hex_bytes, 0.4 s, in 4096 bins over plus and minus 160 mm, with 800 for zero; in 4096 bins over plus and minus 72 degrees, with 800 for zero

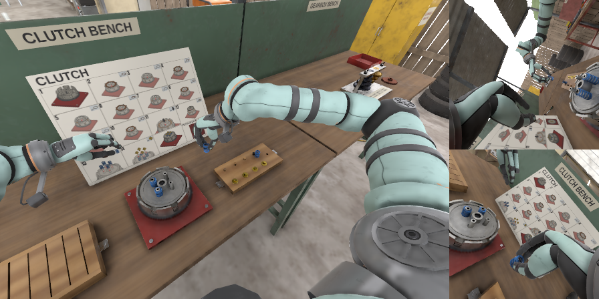R -32 382 394, 0 100 0, -83 0 55, 11, tips 13 28 104, 20 52 105, 5 52 105. L -260 356 338, 42 70 58, -71 65 -27, 5, tips 13 -27 105, 13 -52 106, 6 -37 62. Base. Head -29 41. Camera 551, 3 71 70, 100 -5 0

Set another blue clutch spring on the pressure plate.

BF7A1C833800800800FFF7ED8048088008008008008008007FD8087FB800800800F01800800800800800800800800800800800800800800
